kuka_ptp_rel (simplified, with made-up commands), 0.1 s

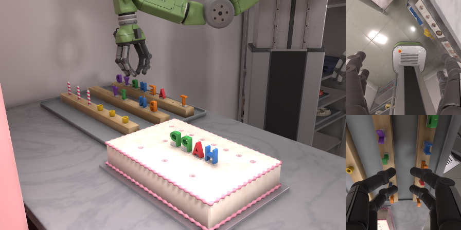R joints 82 -20 67 63 122 156 -99, 169 -552 125, 12 13 -98, -70 72 1, 23, tips 18 -20 147, 18 20 147, -18 19 147, -18 -19 147. L joints -20 -44 86 71 120 148 -130, 378 87 159, 0 0 -100, 0 -100 0, 126, tips 18 74 147, 18 -74 147, -18 -74 147, -18 74 147. Torso joints 814. Base. Camera 1308 -376 414, -93 -5 -36, -4 100 -1

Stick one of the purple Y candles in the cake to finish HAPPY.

R: PTP_REL {A1 3.22, A2 1.51, A3 -0.60, A4 -1.45, A5 0.68, A6 -1.03, A7 -1.93}
R: GRIP(23.3)
